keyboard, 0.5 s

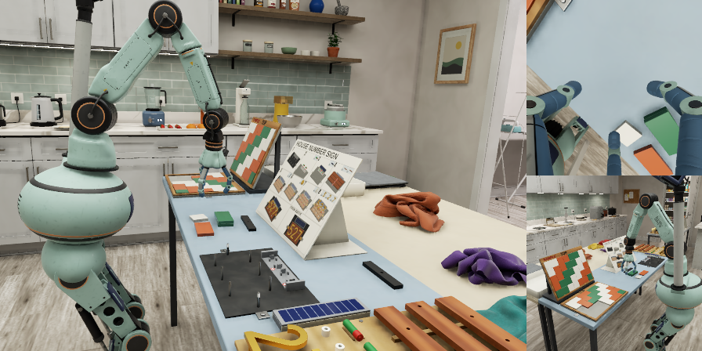R -178 351 1368, -9 99 13, 60 16 -79, 93, tips 0 -54 146, 47 27 147, -47 27 147. Base. Camera 1232, 1 21 98, 100 -3 0

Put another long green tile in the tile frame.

> d48 f30 s92 i1 e19 x1
